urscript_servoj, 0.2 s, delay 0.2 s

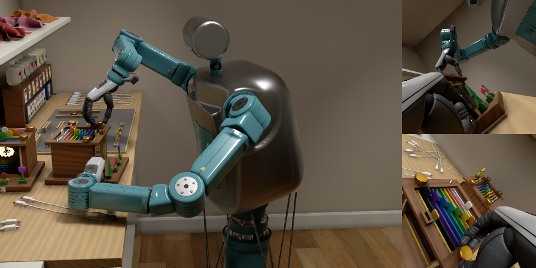R joints 135 39 -98 127 79 -83 88, 484 -119 154, 0 0 -100, 100 1 0, 21, tips 8 30 123, 24 63 124, 6 70 126. L joints 66 30 -51 69 141 -81 -87, 511 65 28, -24 -73 -64, 20 60 -77, 0, tips 21 -44 81, 17 -51 125, 6 -44 75. Torso joints 177. Base. Camera 705 1598 638, -30 -91 -30, -95 31 1
servoj([2.3632, 0.6876, -1.7150, 2.2119, 1.3771, -1.4436, 1.5302]) # right
rq_move(198) # right
set_thumb([0.008, 0.030, 0.123]) # right
set_index([0.024, 0.063, 0.124]) # right
set_middle([0.006, 0.070, 0.126]) # right
servoj([1.1499, 0.5238, -0.8893, 1.2083, 2.4553, -1.4208, -1.5228]) # left
rq_move(255) # left
set_thumb([0.021, -0.044, 0.081]) # left
set_index([0.017, -0.051, 0.125]) # left
set_middle([0.006, -0.044, 0.075]) # left
set_torso([0.177])
set_base([0.000, 0.000, 0.0000])

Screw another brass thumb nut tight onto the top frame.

servoj([2.3608, 0.7020, -1.7078, 2.2128, 1.3781, -1.4284, 1.4872]) # right
set_thumb([0.007, 0.030, 0.122]) # right
set_index([0.024, 0.064, 0.124]) # right
set_middle([0.006, 0.069, 0.125]) # right
servoj([1.1494, 0.5246, -0.8906, 1.2060, 2.4520, -1.4216, -1.5241]) # left
set_index([0.017, -0.049, 0.124]) # left
set_base([0.000, 0.000, 0.0006])
